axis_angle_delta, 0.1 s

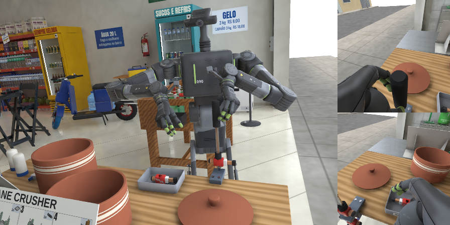R 438 -156 203, 14 51 -85, 96 -27 0, 90, tips 15 -5 125, 24 100 126, 6 99 126, -10 41 66, -21 39 59. L 484 28 260, 25 -46 -85, -90 -44 -2, 37, tips 16 -20 124, 24 -71 126, 7 -73 125, -10 -41 58, -22 -41 53. Base. Camera 1494 -31 556, -96 -14 -25, -12 99 -10

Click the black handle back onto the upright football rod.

right position: 0.0 0.0 0.0; rotation: -0.98 -0.19 0.06 0.1; gripper: 9.0; thumb: 0.0 0.0 0.0; index: 0.0 0.0 0.0; middle: 0.0 0.0 0.0; ring: 0.0 0.0 0.0; little: 0.0 0.0 -0.1
left position: -1.1 2.0 3.6; rotation: -0.08 0.83 -0.55 0.1; gripper: 4.3; thumb: -0.1 0.2 0.0; index: 0.0 -0.3 0.0; middle: 0.0 -0.4 0.0; ring: 0.0 0.1 0.5; little: 0.1 0.2 0.3
base: 0.0 0.0 0.0
